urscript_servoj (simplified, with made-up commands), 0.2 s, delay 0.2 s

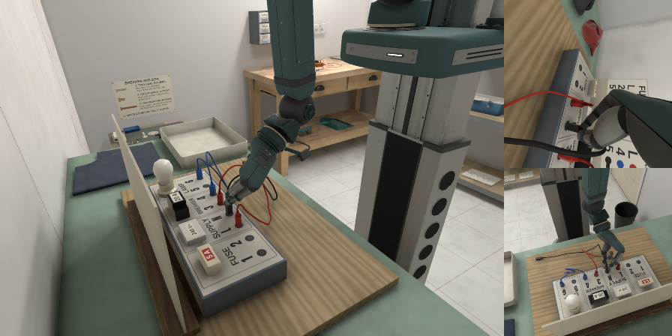R joints -12 63 124 -61 -56, 536 82 109, 54 -39 -74, 59 81 1, 0, tips 14 37 124, 16 53 126, 7 45 63. Torso joints 824. Camera 697 591 461, -34 -81 -47, -91 41 -5
servoj([-0.2109, 1.0973, 2.1658, -1.0641, -0.9803])
rq_move(255)
set_thumb([0.014, 0.037, 0.124])
set_index([0.016, 0.053, 0.126])
set_middle([0.007, 0.045, 0.063])
set_torso([0.824])

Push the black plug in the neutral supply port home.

servoj([-0.2086, 1.1443, 2.1344, -1.0724, -0.9815])
set_thumb([0.016, 0.049, 0.120])
set_index([0.019, 0.038, 0.120])
